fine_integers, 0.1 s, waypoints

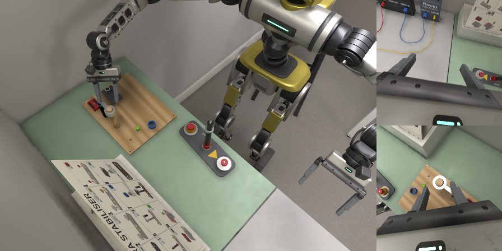R 567 -373 163, 41 38 -83, 68 -73 0, 52. L 428 383 246, 69 -6 -72, -10 -99 -1, 110. Base. Camera 824 224 1004, -38 -31 -87, -64 77 1
56730,-37339,16301,-26198,-10279,-8041,5228,42840,38321,24552,28865,-1585,11646,11000,0,0,0

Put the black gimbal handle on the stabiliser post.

57226,-36888,15242,-26344,-10145,-7959,5228,42840,38217,24504,28808,-1645,11630,11000,34,0,0
